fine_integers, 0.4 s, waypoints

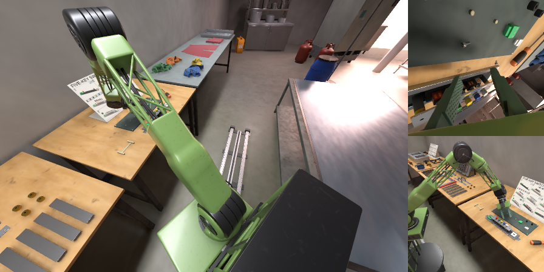R 912 -114 52, 11 -69 -72, 83 -33 44, 51. Base. Camera -1 141 676, 50 -46 -74, -68 -74 0
91245,-11354,5175,20821,11877,-3498,5142,0,0,0

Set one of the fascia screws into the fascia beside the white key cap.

93151,-9977,4375,14916,16594,-4632,5141,2,-5,0
